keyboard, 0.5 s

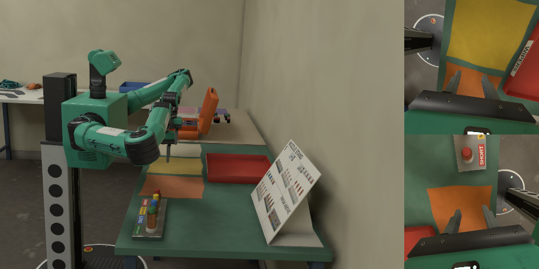R -148 557 1640, -1 100 0, -99 -1 -11, 50. L -130 554 1895, 0 100 1, 99 0 11, 49. Base. Camera 713, 1 26 97, 100 -5 0

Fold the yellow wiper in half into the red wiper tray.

R> w1 L> w1 B 13 131 3.4
